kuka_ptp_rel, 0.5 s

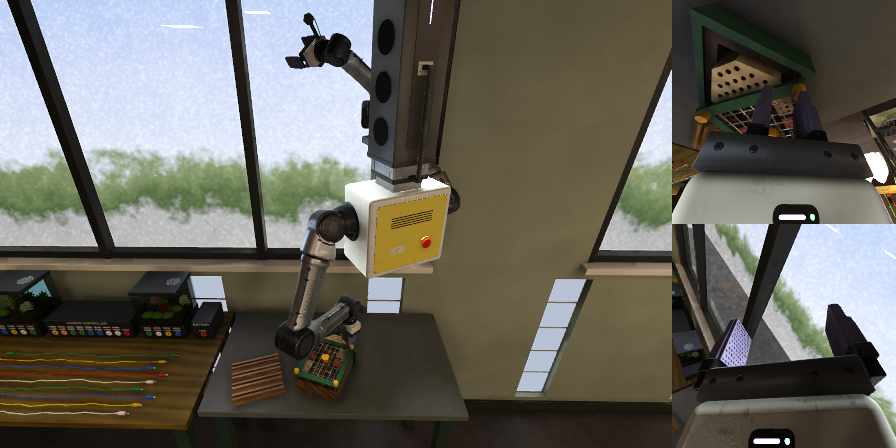R joints 142 -8 -60 60 57 -75 17, 400 175 1212, 90 44 -1, 36 -72 59, 94. L joints -21 29 -55 116 -2 -81 -14, 93 122 131, 0 0 -100, -96 -27 0, 28. Torso joints 702. Base. Camera -836 609 1189, 81 -38 -44, -42 -91 0

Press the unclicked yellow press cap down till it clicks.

L: PTP_REL {A1 0.22, A2 -0.35, A3 -0.05, A4 -1.72, A5 0.00, A6 1.32, A7 -0.03}
